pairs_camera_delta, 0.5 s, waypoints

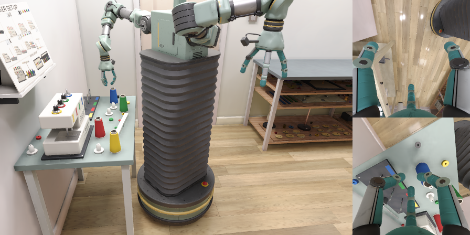R -450 -228 1644, -1 89 45, 67 35 -66, 30, tips 0 -23 147, 20 11 147, -20 11 146. L 302 -147 866, -3 89 46, -67 -36 65, 142, tips 0 82 147, 71 -41 147, -71 -41 147. Base. Camera 698, 3 -89 -46

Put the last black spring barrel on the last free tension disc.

R: position x=+39 y=+44 z=+87 rotation rx=+0.0 ry=+11.7 rz=+7.3 thumb thumb_x=+0 thumb_y=+0 thumb_z=+0 index index_x=+0 index_y=+1 index_z=+0 middle middle_x=+0 middle_y=+0 middle_z=+0 | L: position x=+0 y=-1 z=+1 rotation rx=+0.0 ry=+0.0 rz=+0.0 | base forward=+0 left=+0 turn_left=+0.0
